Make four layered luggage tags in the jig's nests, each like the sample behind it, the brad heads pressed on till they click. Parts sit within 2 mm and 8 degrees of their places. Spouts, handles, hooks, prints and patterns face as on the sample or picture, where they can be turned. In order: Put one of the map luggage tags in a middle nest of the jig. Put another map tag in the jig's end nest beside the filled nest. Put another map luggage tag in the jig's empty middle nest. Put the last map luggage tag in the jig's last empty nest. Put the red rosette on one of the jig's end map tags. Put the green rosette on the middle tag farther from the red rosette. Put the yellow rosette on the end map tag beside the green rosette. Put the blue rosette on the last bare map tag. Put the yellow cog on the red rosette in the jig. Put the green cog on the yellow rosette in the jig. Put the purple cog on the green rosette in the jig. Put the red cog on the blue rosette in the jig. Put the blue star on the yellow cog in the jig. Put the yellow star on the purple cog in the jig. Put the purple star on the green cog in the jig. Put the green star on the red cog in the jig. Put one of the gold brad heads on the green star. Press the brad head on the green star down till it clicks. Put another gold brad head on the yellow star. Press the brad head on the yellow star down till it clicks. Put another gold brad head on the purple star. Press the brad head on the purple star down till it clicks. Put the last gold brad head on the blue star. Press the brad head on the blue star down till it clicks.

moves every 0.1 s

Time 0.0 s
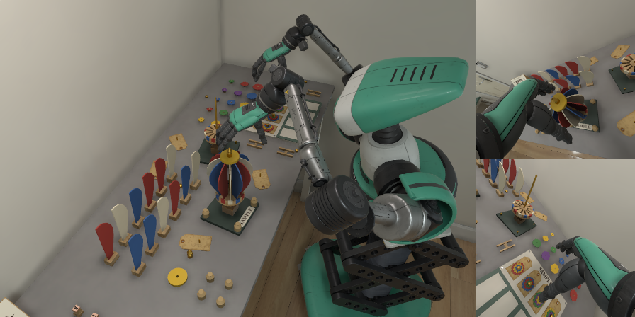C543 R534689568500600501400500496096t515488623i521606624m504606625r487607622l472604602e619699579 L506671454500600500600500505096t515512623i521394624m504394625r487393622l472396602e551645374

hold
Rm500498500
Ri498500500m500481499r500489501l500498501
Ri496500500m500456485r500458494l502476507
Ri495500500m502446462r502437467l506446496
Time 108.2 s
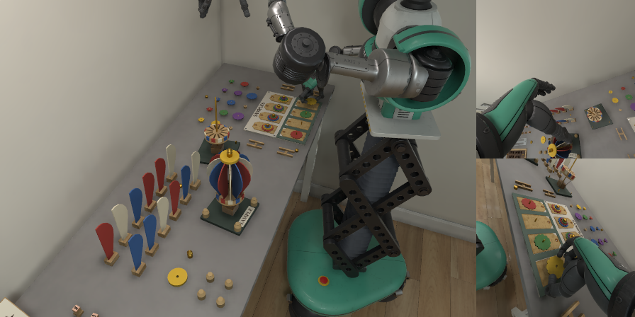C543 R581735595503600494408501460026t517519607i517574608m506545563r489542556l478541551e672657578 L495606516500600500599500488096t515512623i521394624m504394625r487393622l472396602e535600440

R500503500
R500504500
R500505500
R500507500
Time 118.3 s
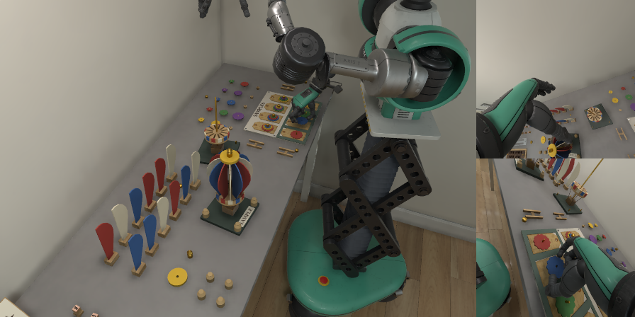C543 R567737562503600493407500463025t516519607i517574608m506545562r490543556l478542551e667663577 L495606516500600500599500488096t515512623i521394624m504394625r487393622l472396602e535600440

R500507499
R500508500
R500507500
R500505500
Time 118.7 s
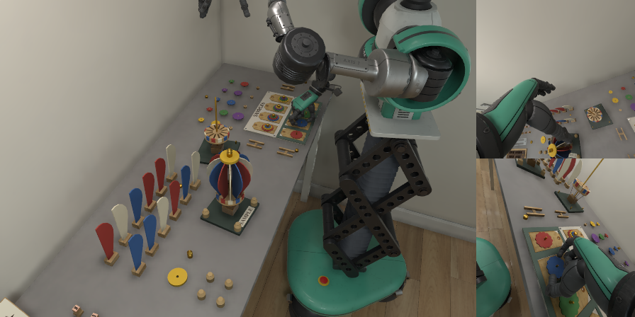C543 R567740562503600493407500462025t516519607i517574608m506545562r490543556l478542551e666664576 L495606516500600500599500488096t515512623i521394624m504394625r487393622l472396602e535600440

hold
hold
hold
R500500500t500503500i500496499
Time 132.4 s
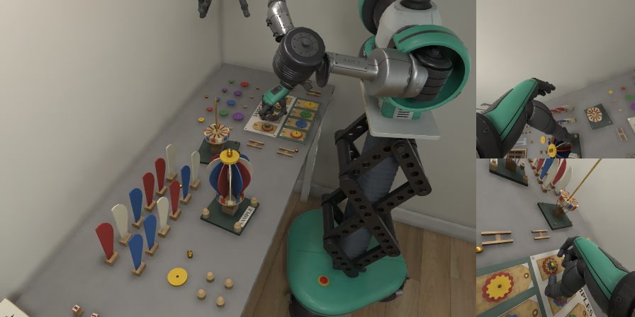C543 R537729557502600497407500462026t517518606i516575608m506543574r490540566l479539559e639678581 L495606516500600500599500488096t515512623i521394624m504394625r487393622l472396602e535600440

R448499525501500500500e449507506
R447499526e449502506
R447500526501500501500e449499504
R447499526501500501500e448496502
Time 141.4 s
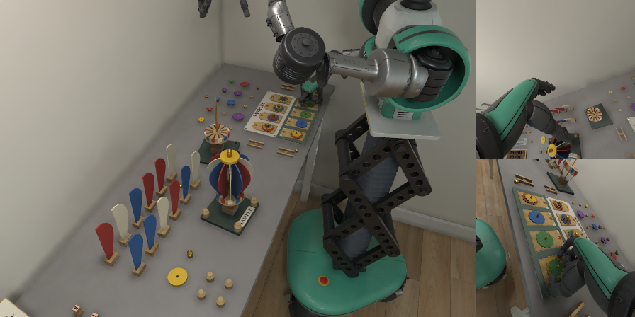C543 R580739595503600496408502461024t517519607i516574608m506543570r490541561l478540554e671659578 L495606516500600500599500488096t515512623i521394624m504394625r487393622l472396602e535600440

Rm500501504r500499504
Rl501500502
R500498500m500500501r500500502
R500496500m500500501
R500493500l500500502
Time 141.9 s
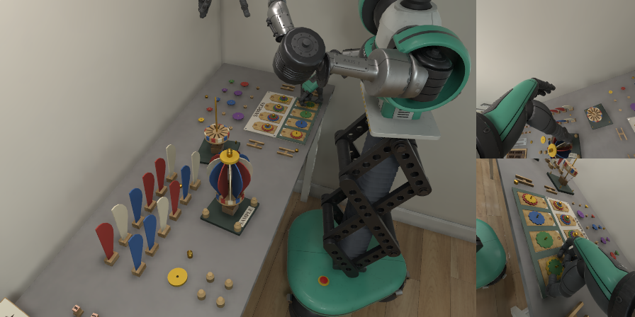C543 R580739595503600496408502461025t516519607i516574608m506544574r490540565l479540558e671659578 L495606516500600500599500488096t515512623i521394624m504394625r487393622l472396602e535600440

R500490500
R495485501t500499500i500501500
R486480503501500500500
R472479507
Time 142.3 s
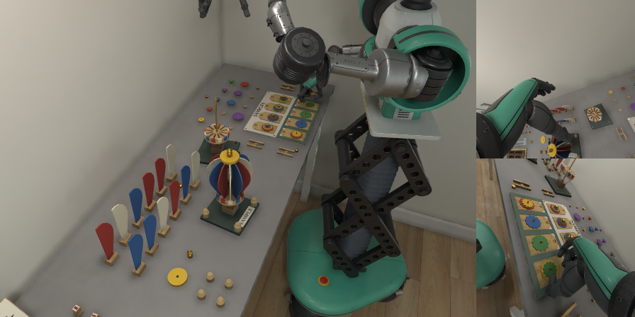C543 R579734596503600496408502461026t517519607i516575608m506544574r490540566l479540559e671657580 L495606516500600500599500488096t515512623i521394624m504394625r487393622l472396602e535600440

R458484512
R448490515500500501500
R443495516
R443498516501500501500
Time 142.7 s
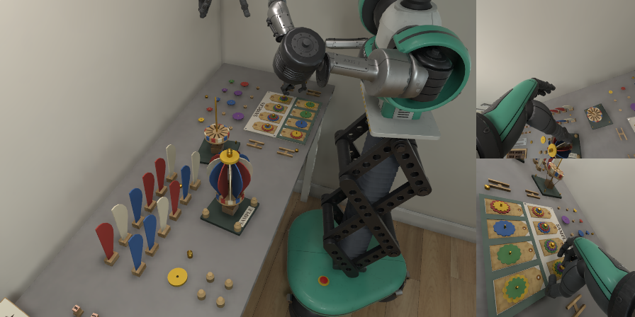C543 R562728601503600497408502461026t517518607i516575608m506544574r490540566l479540559e657663590 L495606516500600500599500488096t515512623i521394624m504394625r487393622l472396602e535600440

R443499516
R443499516
R443499516501500501500
R443499516
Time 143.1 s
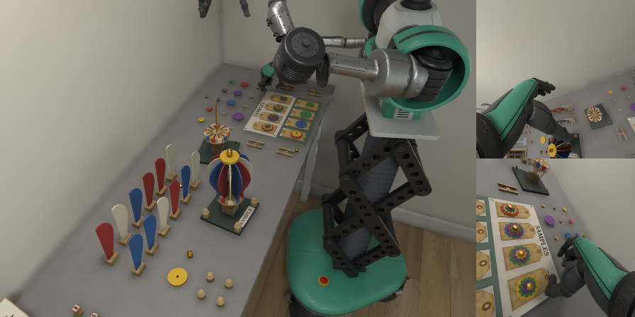C543 R539728608503600498408502462026t517518607i516575608m506544574r490540566l479540559e635667599 L495606516500600500599500488096t515512623i521394624m504394625r487393622l472396602e535600440

R443500516
R443501516502500501500
R444504515
R453509512
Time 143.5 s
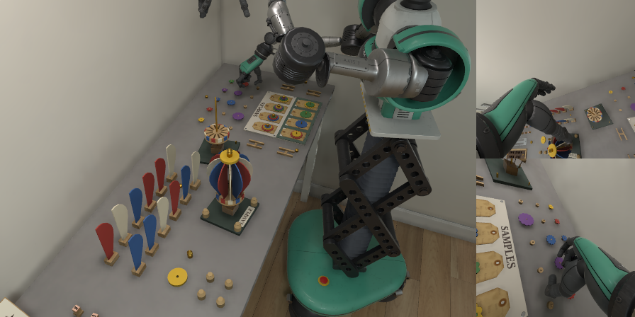C543 R513728616503600499408502462026t517518607i516575608m506544574r490540566l479540559e611668600 L495606516500600500599500488096t515512623i521394624m504394625r487393622l472396602e535600440

R467514508501500502500
R482516504
R493513501
R499507500
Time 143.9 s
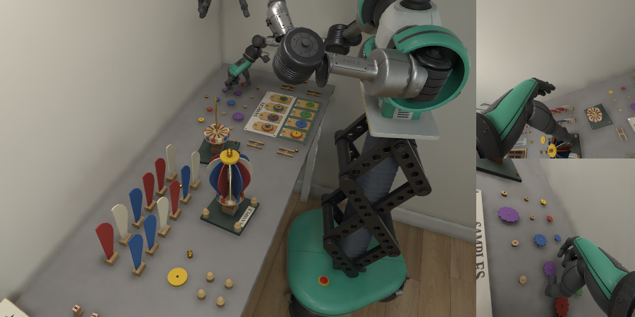C543 R504734619501600499408501462026t517518607i516575608m506544574r490540566l479540559e598667597 L494606516500600500599500488096t515512623i521394624m504394625r487393622l472396602e535600440

R501504499
hold
hold
hold
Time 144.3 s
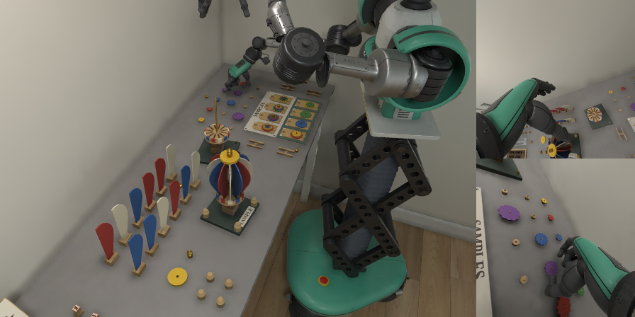C543 R504735619501600500408501462026t517518607i516575608m506544574r490540566l479540559e598667597 L495606516500600500599500488096t515512623i521394624m504394625r487393622l472396602e535600440

hold
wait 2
R500503500
R500506500500501499500
R500509500
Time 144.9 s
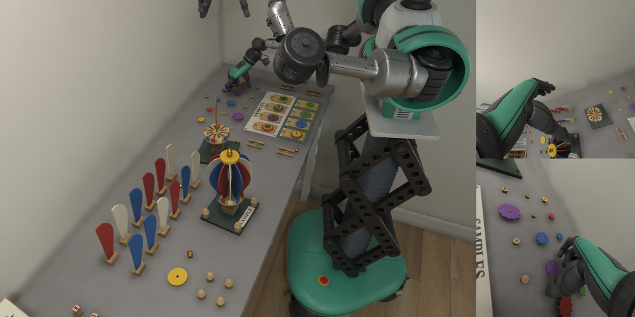C543 R504737619502600500407501463026t517518607i516575608m506544574r490540566l479540559e597667596 L495606516500600500599500488096t515512623i521394624m504394625r487393622l472396602e535600440

R500510500
R500509499
R500506499t500503500i500497500
R500504500t500505500i500495500
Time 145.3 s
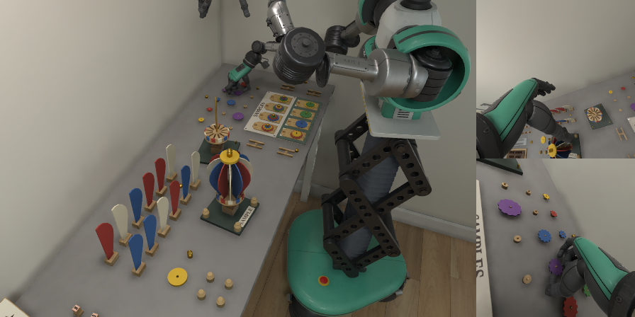C543 R504740619502600499407501463025t517519607i516575608m506544574r490540566l479540559e596667595 L495606516500600500599500488096t515512623i521394624m504394625r487393622l472396602e535600440

Ri501495500
R500501500i501495500
Ri500495500
Rt500502500i500495500
Rt500500499i500498499
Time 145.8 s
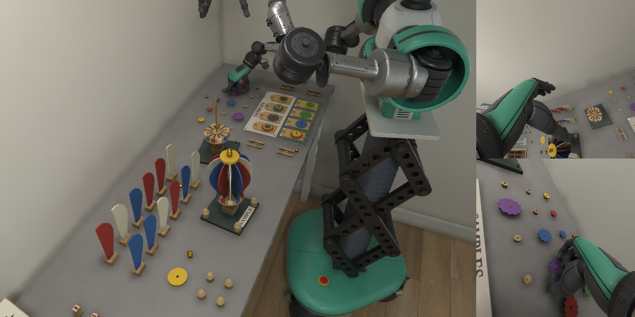C543 R504740619502600500407501463018t516522607i517568608m506544574r490540566l479540559e595667595 L495606516500600500599500488096t515512623i521394624m504394625r487393622l472396602e535600440

Rt501503498i501497498m500500498r500501498l500500499
Rm500500497r500500497l500500497
Rt500505498i501494498m500500497
R500499500t500505499m500500497r500500497l501501498
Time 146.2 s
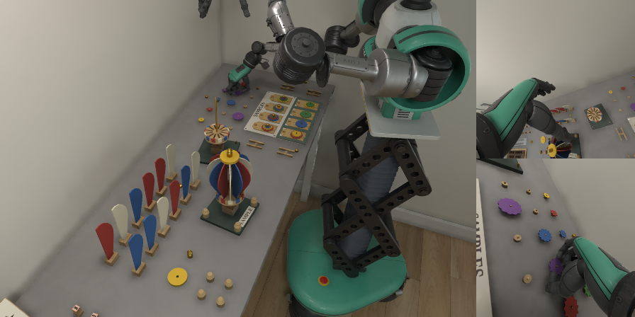C543 R504740619502600500407501463018t517523607i517569608m506544571r490540563l478540557e595667595 L495606516500600500599500488096t515512623i521394624m504394625r487393622l472396602e535600440

R500498500t500506498i501492497m500500497r500500497l501501498
R500496500m500500497l500501498
R500493500m500500497r500500497l500500498
R502488499
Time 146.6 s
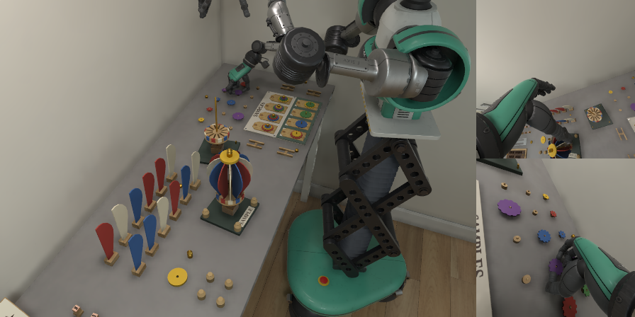C543 R504739619502600500407501463018t517523607i517568608m506544567r491540560l479541554e596667596 L495606516500600500599500488096t515512623i521394624m504394625r487393622l472396602e535600440

R507482497m500500497r500501497l500501498
R516479491499500500500
R529478484m500500497r499501498l500501498
R540482477498499500500
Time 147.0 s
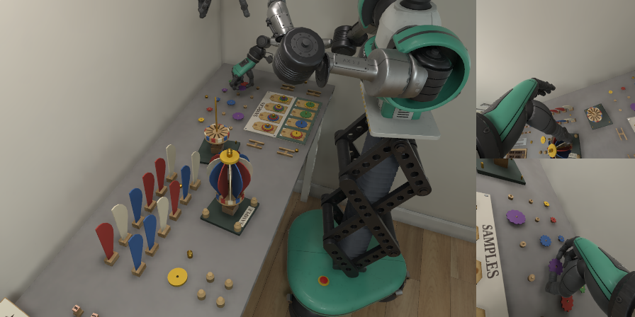C543 R510731616502600500407501463018t517523607i517568608m506544564r490541557l478542552e607668598 L494606516500600500599500488096t515512623i521394624m504394625r487393622l472396602e535600440

R546487474e555504503
R548493473498500499500t499506497m500501499r500502499e554502498
R549497473e552499495
R548498474e550496494
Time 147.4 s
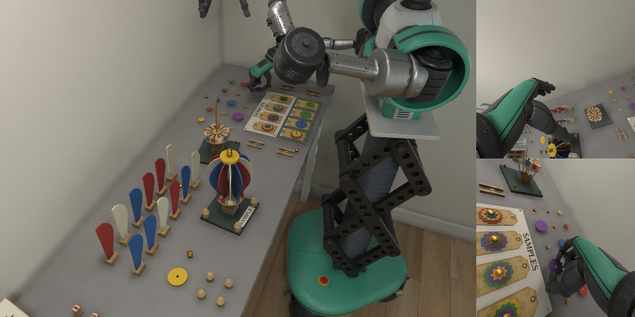C543 R528727605502600499407501462018t517523607i517568608m506545563r490543556l478542551e630669598 L495606516500600500599500488096t515512623i521394624m504394625r487393622l472396602e535600440

R548500474498500499500e549495491
R549500474e547493488
R549500474e546490485
R548500474499499499500e545488482
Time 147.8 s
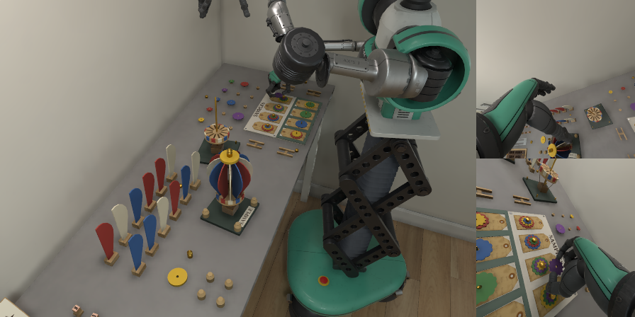C543 R548727594502600498407501462018t517523607i517568608m506545562r490543556l478542551e650666593 L495606516500600500599500488096t515512623i521394624m504394625r487393622l472396602e535600440

R548501473
R547503474499500499500
R545506475
R537510480499500499500
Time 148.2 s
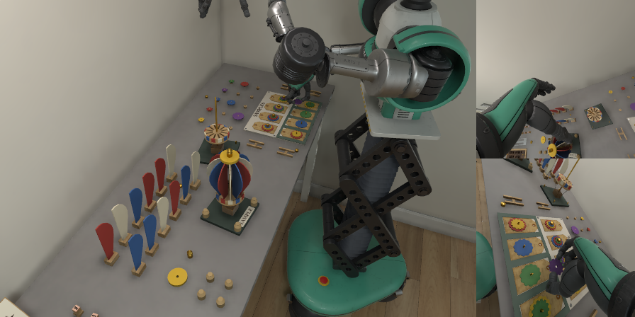C543 R567729583503600497408501462018t517523607i517568608m506545562r490543556l478542551e667660584 L495606516500600500599500488096t515512623i521394624m504394625r487393622l472396602e535600440

R526513486
R514514492
R505512497
R501507499
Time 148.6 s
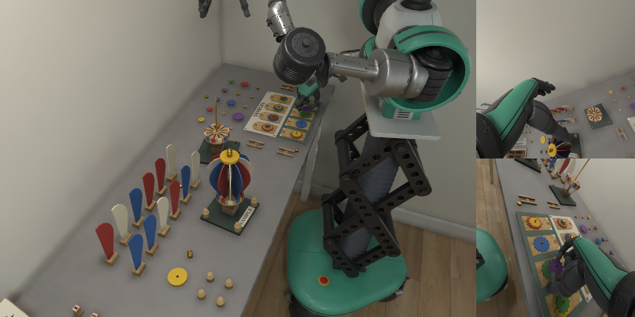C543 R574734578504600496408502462018t517523607i517568608m506545562r490543556l478542551e671657580 L495606516500600500599500488096t515512623i521394624m504394625r487393622l472396602e535600440

R500503500
R500501500
hold
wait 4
R500501500500501500500
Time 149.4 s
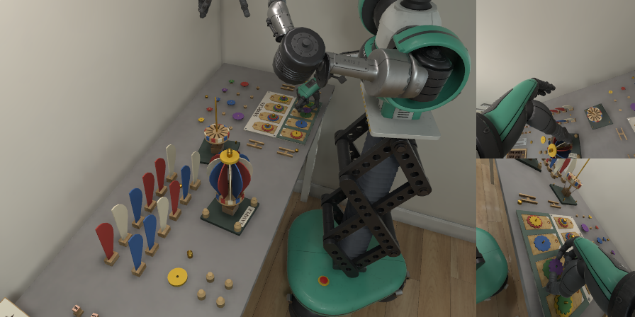C543 R574735578504600496408502461018t517523607i517568608m506545562r490543556l478542551e671657580 L495606516500600500599500488096t515512623i521394624m504394625r487393622l472396602e535600440

R500502500
R500503500
R499503500
R499504500
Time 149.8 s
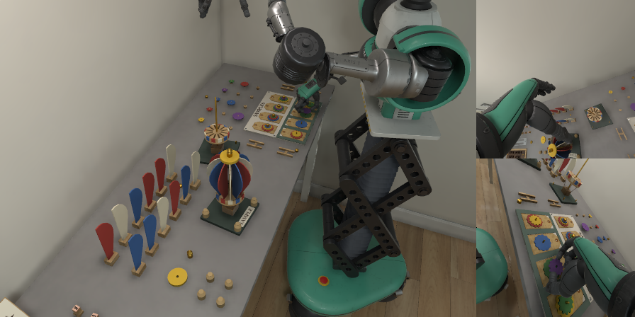C543 R574736578504600496407502462018t517523607i517568608m506545562r490543556l478542551e671658579 L495606516500600500599500488096t515512623i521394624m504394625r487393622l472396602e535600440

R500505500
R501506500
R500505500
R500504500
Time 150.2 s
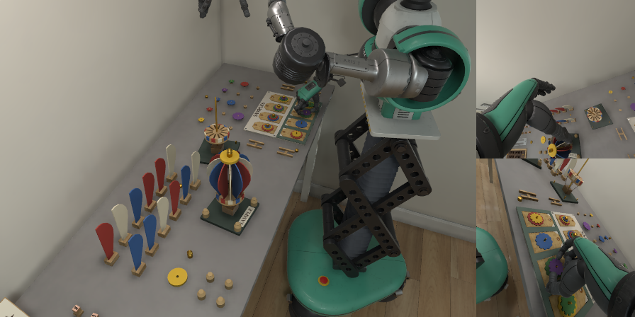C543 R574738578504600496407502462018t517523607i517568608m506545562r490543556l478542551e670659579 L495606516500600500599500488096t515512623i521394624m504394625r487393622l472396602e535600440

R500504501
hold
hold
hold
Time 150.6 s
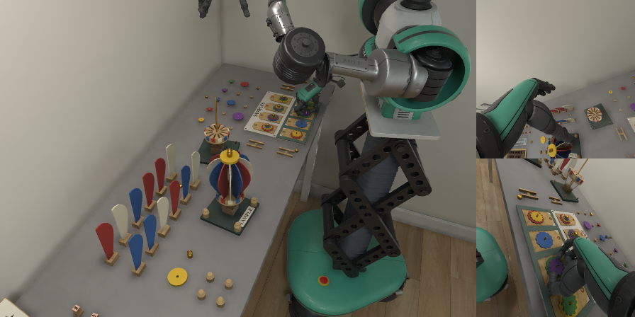C543 R574739579504600496407502462018t517523607i517568608m506545562r490543556l478542551e670659580 L495606516500600500599500488096t515512623i521394624m504394625r487393622l472396602e535600440

R500500499t499505498i501494498
Rt500502499i501498499
Rt500499500i500501500
R500500500t500498500
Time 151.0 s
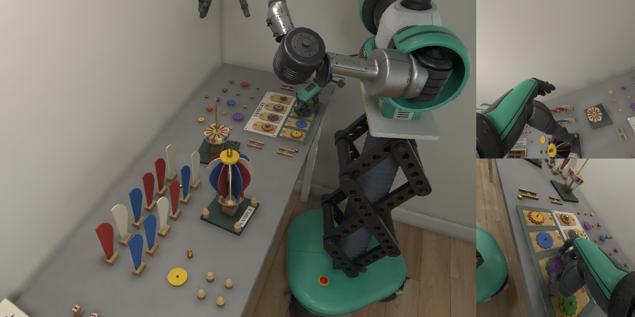C543 R574739579504600496407502462019t517523607i517569608m506545562r490543556l478542551e670659579 L495606516500600500599500488096t515512623i521394624m504394625r487393622l472396602e535600440

Rt500497500i499502500
Rt500496500i499506500m500499504r500499504l500498502
Rm500499506l500499503
Rm500500506r500498507l501498505
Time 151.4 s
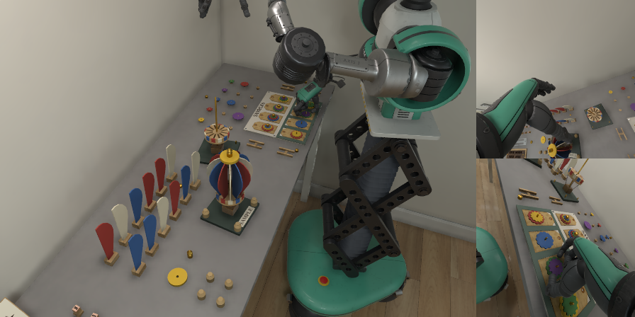C543 R574740579504600496407502462025t517519607i516575608m506544567r490542559l478540554e670659579 L495606516500600500599500488096t515512623i521394624m504394625r487393622l472396602e535600440

Rm500500506l500500504
Rm500500505r500501503l500500503
Rm500499504r500500502l500500502
R500498500r500500502
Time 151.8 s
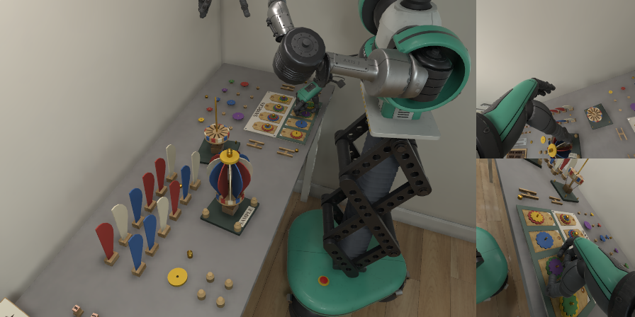C543 R574739579504600496407502462025t517519607i516575608m506543573r490541564l478540558e670659579 L495606516500600500599500488096t515512623i521394624m504394625r487393622l472396602e535600440

R500496499m500500501l500500501
R500492499r500499501
R500489500r500499501l501500501
R497485503500502500500
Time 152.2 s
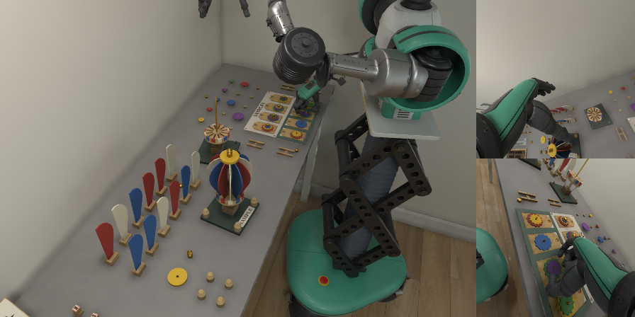C543 R574737578504600496407502462025t517519607i516575608m506544574r490540566l478540559e670658580 L495606516500600500599500488096t515512623i521394624m504394625r487393622l472396602e535600440

R491481508500503500500
R481480517501505500500l500499501
R469484527501507500500
R462490534501509500500e471519512
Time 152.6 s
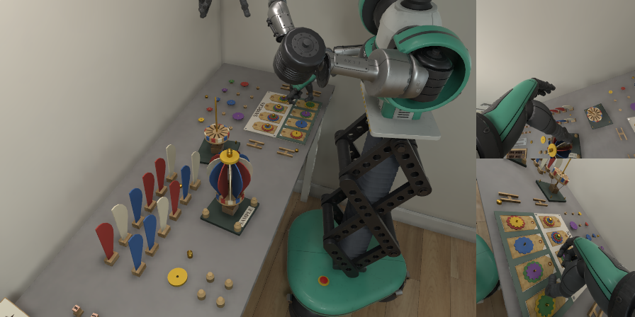C543 R567730585503600497405502469025t517519607i516575608m506544574r490540566l479539560e667660582 L495606516500600500599500488096t515512623i521394624m504394625r487393622l472396602e535600440

R459494537501509500500e466520513
R459497538501509500500
R458499538501509501500
R459500537501509501500
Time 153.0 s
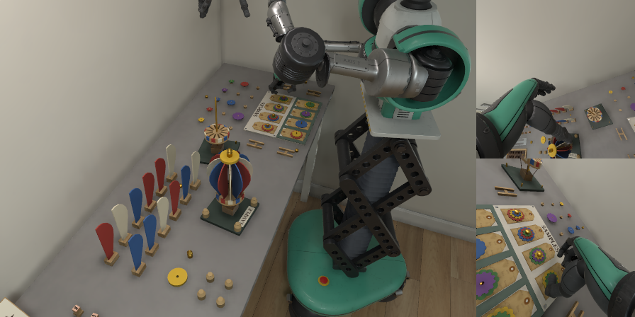C543 R548728603503600497401502483025t517519607i516575608m506544574r490540566l479539560e653667589 L495606516500600500599500488096t515512623i521394624m504394625r487393622l472396602e535600440

R459500536501509501500
R459499537501509500500
R458499537501509500500
R458499538502509501500
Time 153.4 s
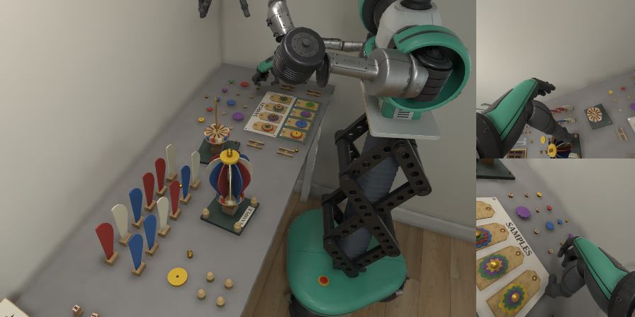C543 R531728618502600497400502496025t517519607i516575608m506544574r490540566l479539560e635671595 L495606516500600500599500488096t515512623i521394624m504394625r487393622l472396602e535600440

R459500537502509501500
R460502536502509501500
R460505536502509501500
R467510530502508500500
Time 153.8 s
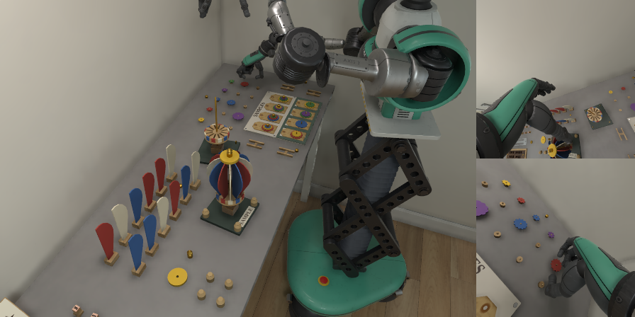C543 R516729633501600498400502508025t517519607i516575608m506544574r490540566l479539560e617670598 L495606516500600500599500488096t515512623i521394624m504394625r487393622l472396602e535600440

R477514520502507500500
R488515510501505501500
R496512504
R500507500
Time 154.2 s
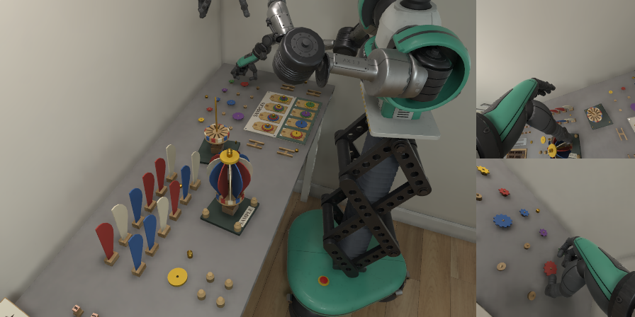C543 R511734637501600499401501514025t517519607i516575608m506544574r490540566l479539560e607669597 L495606516500600500599500488096t515512623i521394624m504394625r487393622l472396602e535600440

R500503499
hold
R500501500
hold
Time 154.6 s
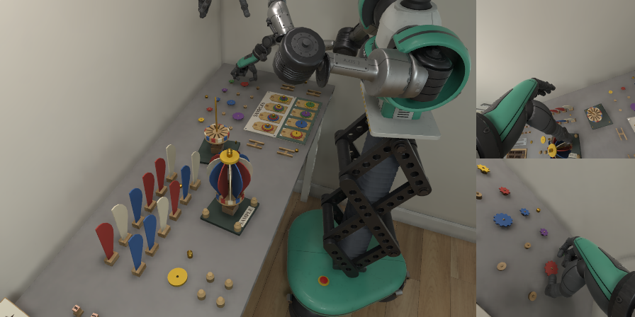C543 R511735637501600499401501514025t517519607i516575608m506544574r490540566l479539560e607670597 L495606516500600500599500488096t515512623i521394624m504394625r487393622l472396602e535600440

hold
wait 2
R500503500
R501506500
R500509499500499499500
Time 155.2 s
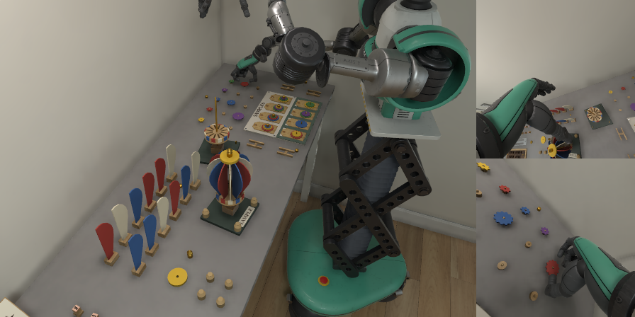C543 R511737637501600499401501514025t517519607i516575608m506544574r490540566l479539560e606670597 L495606516500600500599500488096t515512623i521394624m504394625r487393622l472396602e535600440

R500510499
R500509500
R501507500t500503500i500497500
R500503500t500505500i500495500
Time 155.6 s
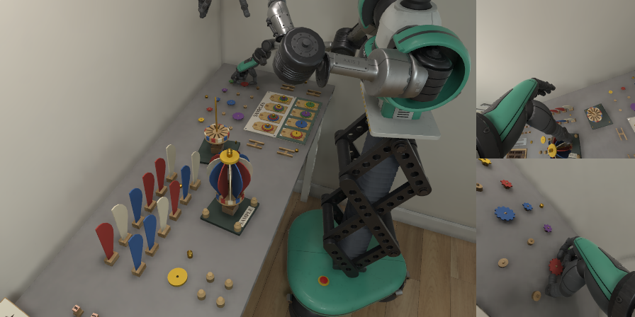C543 R511740637502600499401502513023t517520607i516573608m506544574r490540566l479539560e605670596 L495606516500600500599500488096t515512623i521394624m504394625r487393622l472396602e535600440

R500502500i501495500
Ri501494500
Ri501495500
Rt500498499i500499499
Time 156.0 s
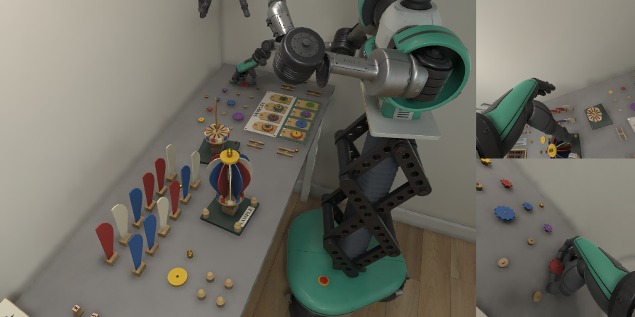C543 R511740637502600499401502513018t516523607i517568609m506544574r490540566l479539560e604670596 L495606516500600500599500488096t515512623i521394624m504394625r487393622l472396602e535600440

Rt500501499i500498498m500500499r500500499l500500499
Rt500502499i500497498m500500497r500500497l501500497
Rt501504499i501495498m500500497
Rt500505499i501494499m500500497r500500497l501500497
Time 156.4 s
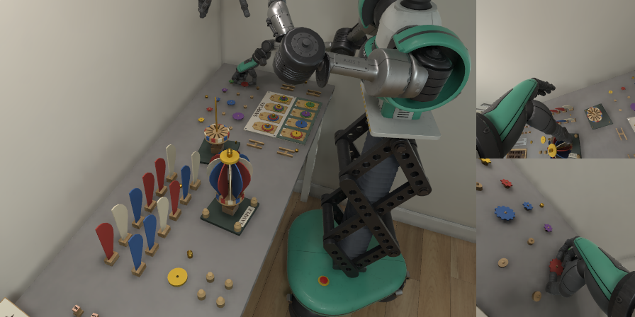C543 R511740637502600499401502513018t517523607i517569608m506544571r490540563l479539557e604670596 L495606516500600500599500488096t515512623i521394624m504394625r487393622l472396602e535600440

Ri501493498m500500497r500500497l500500497
R500498500t500506498i501492497m500500497r500500497
R500496500m500500497r500500497l500501498
R500493500m500500497r500500497l501501498
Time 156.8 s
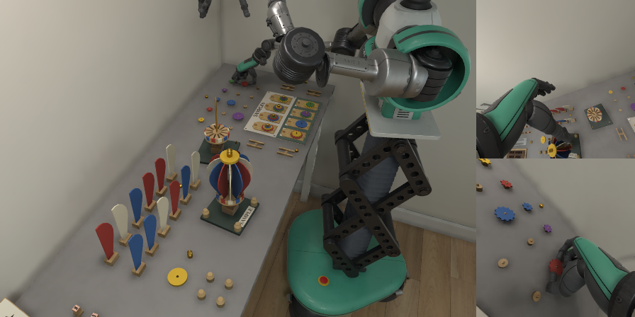C543 R511739637502600499401502513018t517523607i517568608m506544567r491540560l479540554e605670596 L495606516500600500599500488096t515512623i521394624m504394625r487393622l472396602e535600440

R502488498
R505481494m500500497r500501498l500501498
R512478485
R521478473499500500500
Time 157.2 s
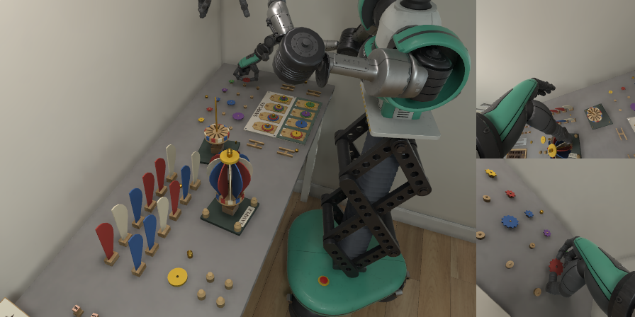C543 R514732633502600500401502513018t517523607i517568608m506544564r491541557l479541552e611670597 L495606516500600500599500488096t515512623i521394624m504394625r487393622l472396602e535600440

R529482463m500501499r499501499l500501499
R533487458e546509488
R534492455498500500500
R534496455r500502499
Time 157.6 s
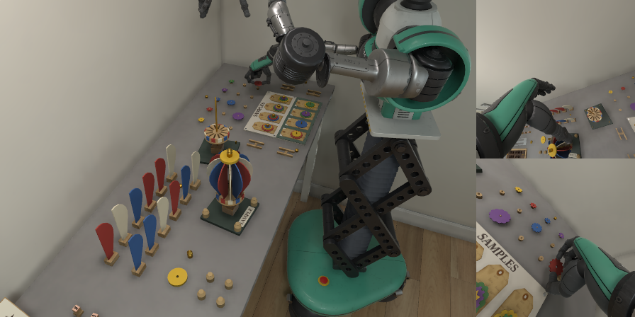C543 R525728619501600499401502514018t517523607i517568608m506545563r490541557l478542551e629674592 L495606516500600500599500488096t515512623i521394624m504394625r487393622l472396602e535600440

R534498456
R535500455
R535500455498500500500
R534500456
